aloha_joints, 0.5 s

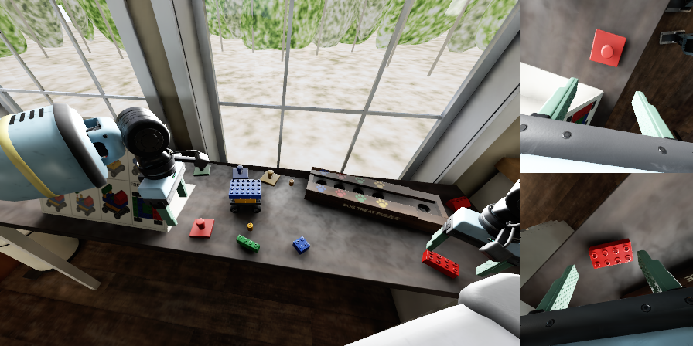R joints 124 110 -104 128 -97 85 -109, 279 -506 855, -1 0 -100, 80 60 -1, 82. L joints 125 25 -97 91 95 -86 -40, 538 105 915, 0 1 -100, -97 26 0, 75. Torso joints 383. Base. Camera 203 -21 1292, 72 -18 -67, -25 -97 0
[2.183, 0.443, -1.700, 1.584, 1.666, -1.494, -0.698, 0.69, 2.171, 1.920, -1.822, 2.233, -1.693, 1.481, -1.897, 0.75, 0.383, 0.000, 0.000, 0.000]

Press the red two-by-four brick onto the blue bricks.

[2.193, 0.444, -1.695, 1.587, 1.670, -1.501, -0.697, 0.69, 2.120, 1.872, -1.894, 2.211, -1.759, 1.370, -1.865, 0.39, 0.380, 0.000, 0.000, 0.000]
